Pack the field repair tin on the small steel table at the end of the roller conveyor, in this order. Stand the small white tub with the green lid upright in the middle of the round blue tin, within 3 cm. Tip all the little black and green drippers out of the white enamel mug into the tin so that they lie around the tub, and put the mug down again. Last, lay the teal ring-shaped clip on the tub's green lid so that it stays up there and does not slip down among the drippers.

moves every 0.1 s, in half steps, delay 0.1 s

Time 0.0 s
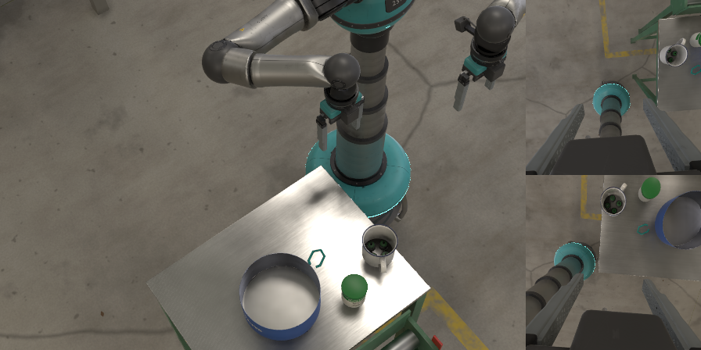C561 R516856471500600500419500442080e455817495 L588846487500600501419500442080e623797544

hold
R500506496500502500500
R502514487497504499500
R505530476493508500500
R506546466490514499500
R508562454486520496500
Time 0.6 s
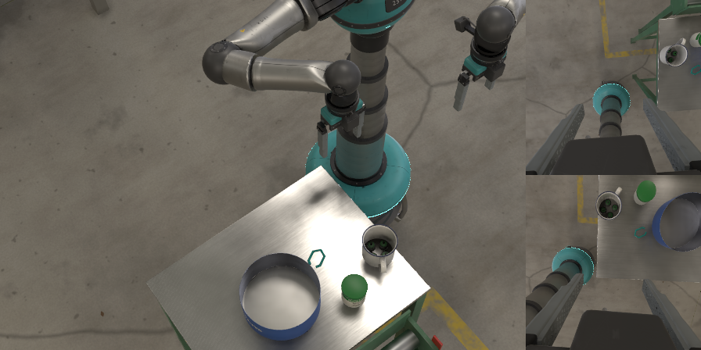C561 R517863467500600495415498447080e456818494 L588846487500600500419500442080e623797544

R507574440484524496500
R507578438484524496500
R510580434481524495500
R510582434481526495500e516512484 Le500500500
R509582437481526495500
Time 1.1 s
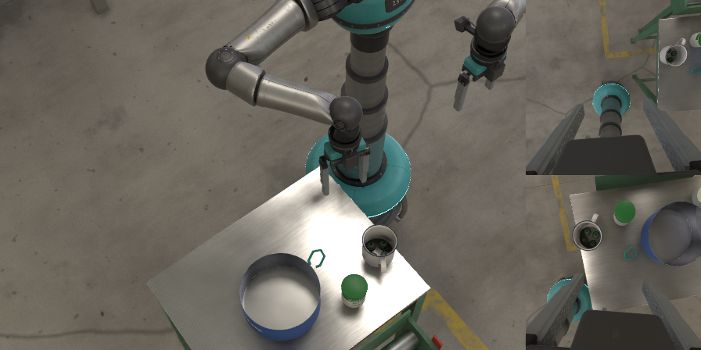C561 R519882451501598481406495466080e457820493 L588846487500600500419500442080e623797544

R508584435481526495500
R509580432481524495500
R510580434482524497500
R509580437482524497500
R509580437481526495500
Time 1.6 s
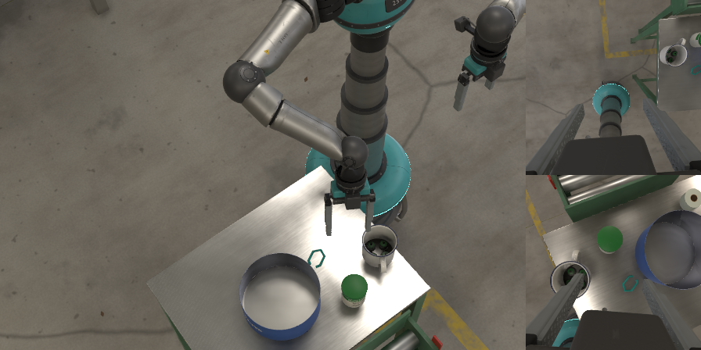C561 R522907431498593464400495493080e469823483 L588846487500600500419500442080e623797544

R508582435483526494500
R508574439484524496500
R507562449484520496500
R505546462488514495500
R504530475492510498500
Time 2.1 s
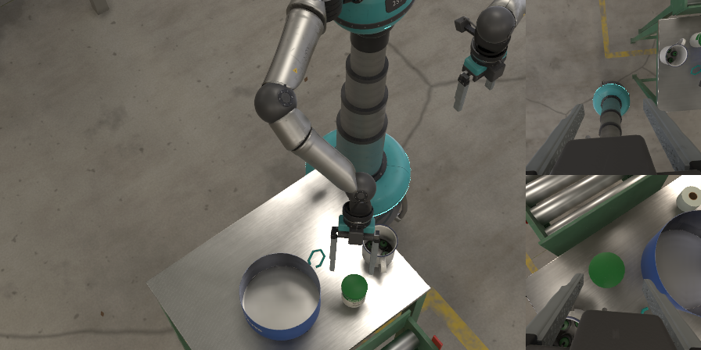C561 R524925417493588452401499513080e484832476 L588846487500600500419500442080e623797544

R504516486
hold
hold
hold
R499500498
R500508496
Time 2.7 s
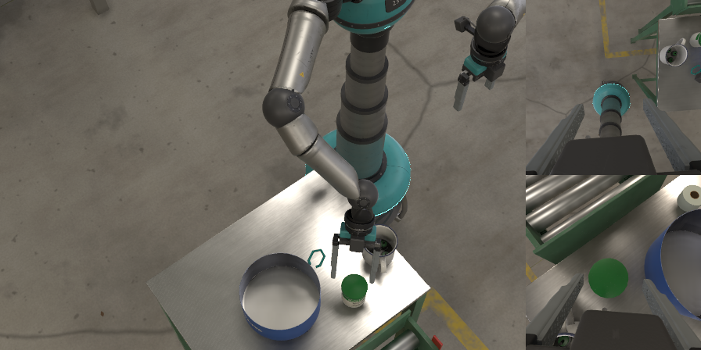C561 R524927415492587451401500516080e486833476 L588846487500600500419500442080e623797544

R500518493
R501534486500502500500
R502546480
R502552480
R500550481
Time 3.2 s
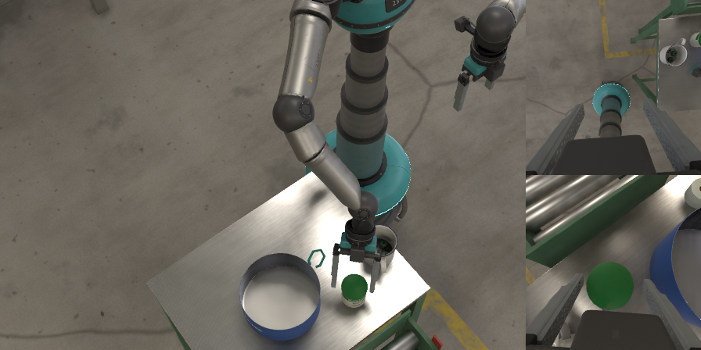C561 R525936411492587451401500517080e491838475 L588846487500600500419500442080e623797544

R501538486
R501524490
R500510496
hold
R500500500
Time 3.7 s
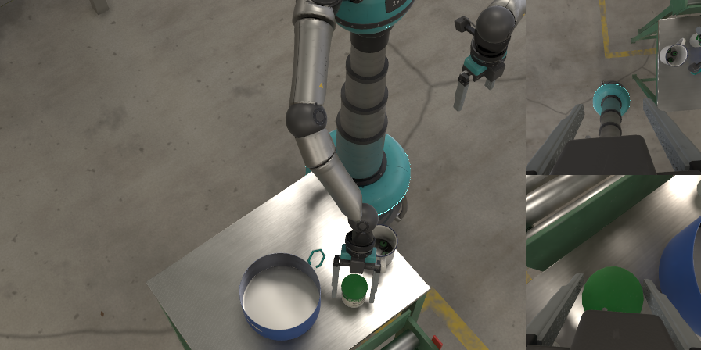C561 R525943408492587451401500516080e498845476 L588846487500600500419500442080e623797544

R500500500500500500496
hold
R500500500500500500496
hold
R500500500500500500496
hold
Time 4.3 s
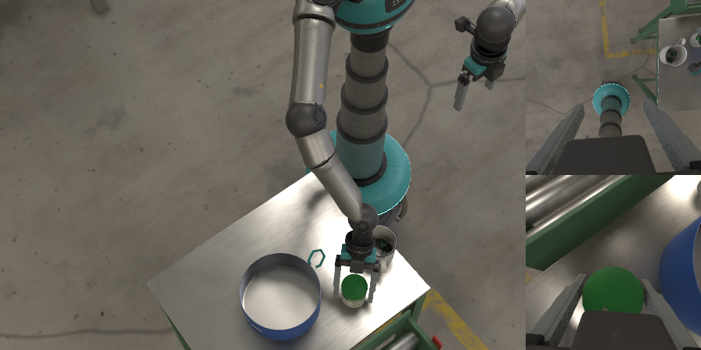C561 R525943408492587451401500516072e498845476 L588846487500600500419500442080e623797544

R500500500500500500496
hold
R500500500500500500496
hold
R500500500500500500496
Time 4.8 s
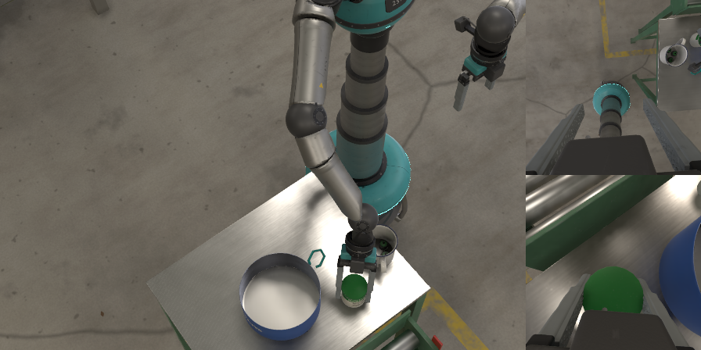C561 R525943408492587451401500516060e498845476 L588846487500600500419500442080e623797544

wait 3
R500500500500500500496
hold
hold
R499488498
R499472498
R499448498500502500500
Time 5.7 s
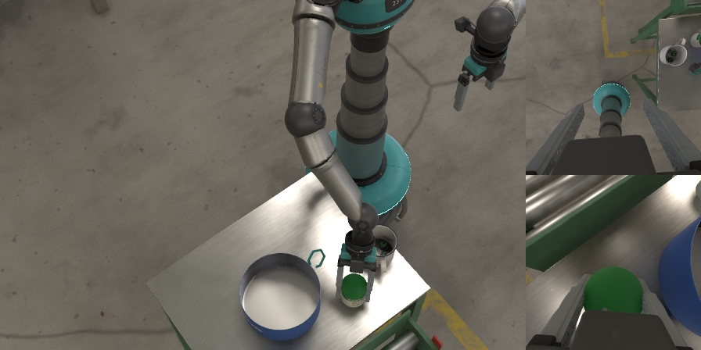C561 R525940408492587451401500516059e496843475 L588846487500600501419500442080e623797544

R496428500500506500500
R490414499500510500500
R480410498500514500500
R460424498500516500500
R438446497500518500500
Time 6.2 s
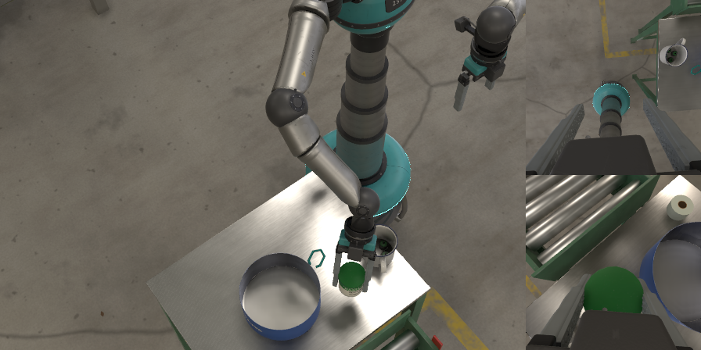C561 R521920408488587451403500525059e488833475 L588846487500600501419500442080e623797544

R416472496500518500500
R402488495500518500500
R393498496500518500500
R390500495500518500500
R403502497501514502500
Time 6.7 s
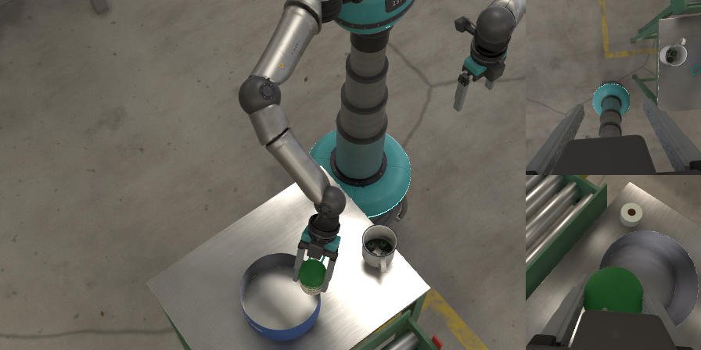C561 R493915407479587455409501543059e471829482 L588846487500600501419500442080e623797544

R419500497499512503500
R441500498498510501500
R462500499500506500500
R483500499
R495498499500502500500
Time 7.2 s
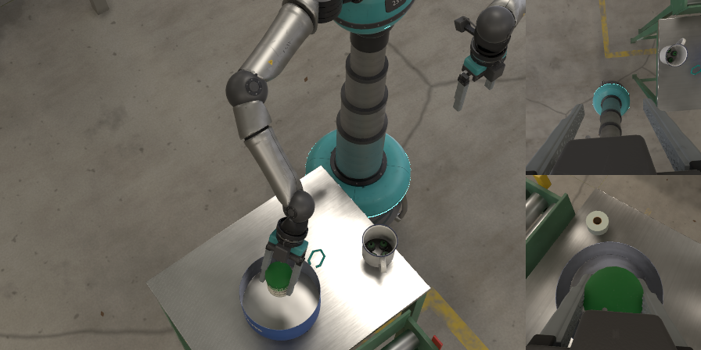C561 R479916406476587456413500549059e467829485 L588846487500600500419500442080e623797544

hold
hold
R503512501
R503528501
R503548501
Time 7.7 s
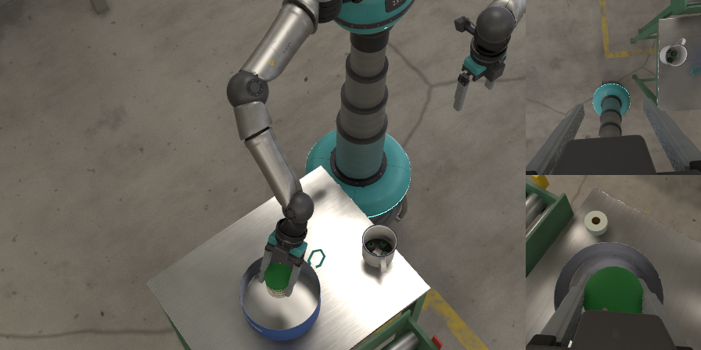C561 R479919406475587457413500550059e468830484 L588846487500600500419500442080e623797544

R502566499
R502580499
R504580500
R503566501
R501546502
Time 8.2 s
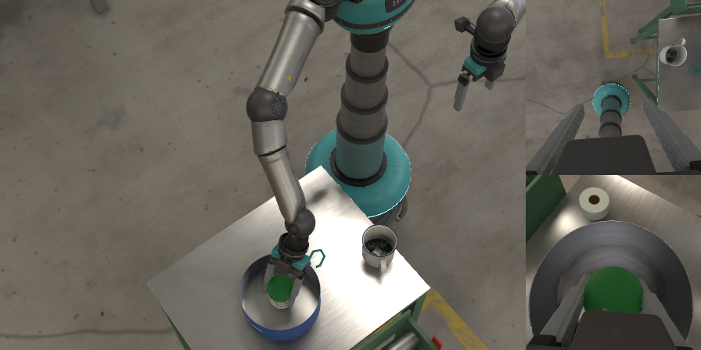C561 R479937406475587457413500550059e477839480 L588846487500600500419500442080e623797544

R500526500
R502512499
hold
R500500500500498500519
hold
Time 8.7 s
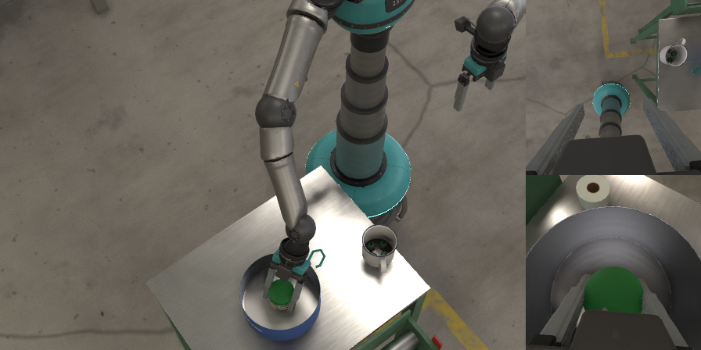C561 R480942406476587456413500550059e482844480 L588846487500600500419500442080e623797544

hold
hold
hold
hold
R500486500
R500470500
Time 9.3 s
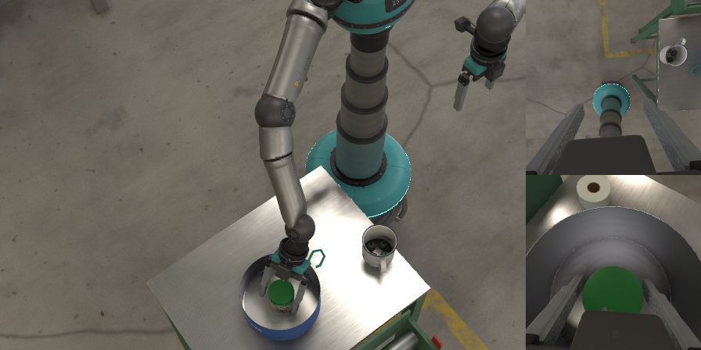C561 R480941406476587456413500549078e481843480 L588846487500600501419500442080e623797544

R503448501
R509432504
R524430509498500501500
R540438516498498504496
R562460526495496508500
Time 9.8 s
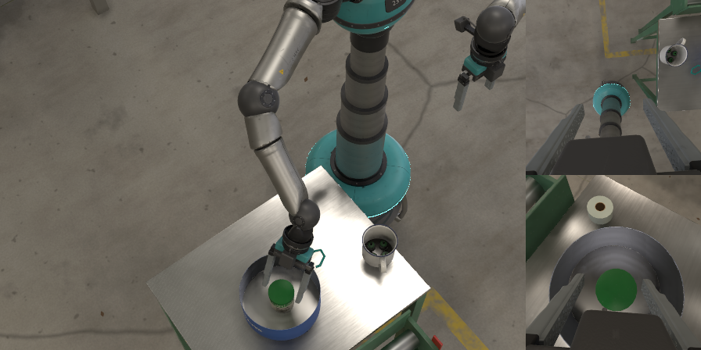C561 R484925408475586455412500548074e472833482 L588846487500600501419500442080e623797544

R581480536493496509496
R594494542493496509500e534498482
R601500545493496509496e550502475
R604502546494496510500
R599502546494496510496
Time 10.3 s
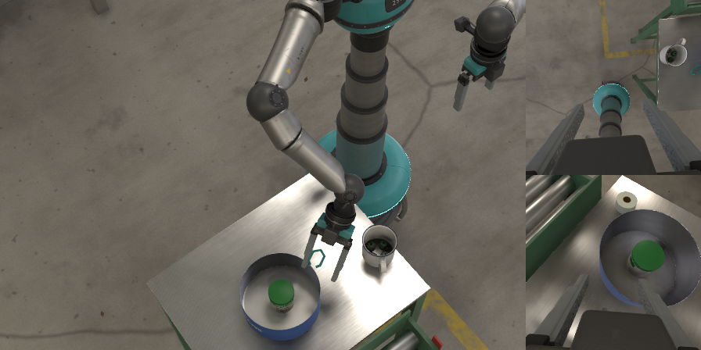C561 R507922418470581449411495545066e478832479 L588846487500600501419500442080e623797544

R598502544493496509500
R602504547494496510496
R601502545493496511500
R601502545493496511496
R589502540493496509500
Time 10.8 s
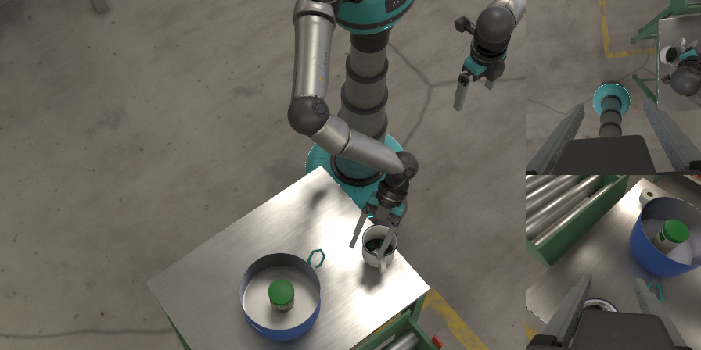C561 R534922431464574443410489542054e499837474 L588846487500600500419500442080e622797544

R577500536497496506496
R552500525498498504500
R534500515498498504496
R515502505
R503500501500500500496
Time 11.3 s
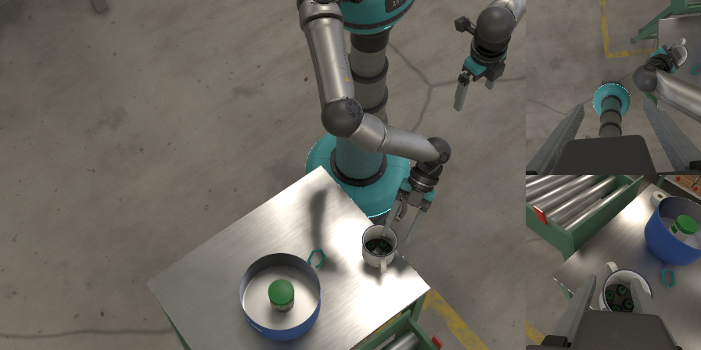C561 R550922438462570439410486540046e517841475 L588846487500600500419500442080e622797544

hold
R500500500500500500496
R500502500500500500494
R499506498
R498512497
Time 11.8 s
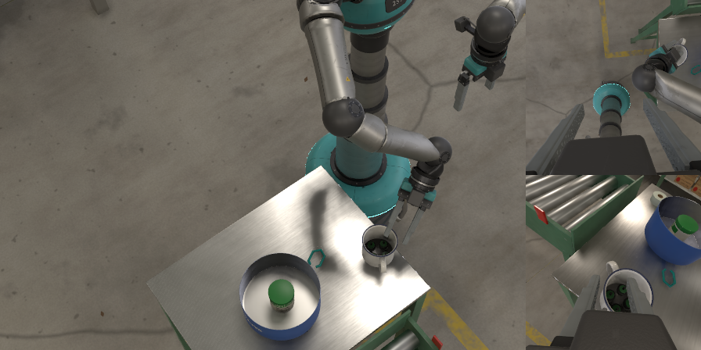C561 R550922438462570439410486541036e518842475 L588846487500600500419500442080e623797544

R497520495
R496530493
R495540491
R495544491
R495540491
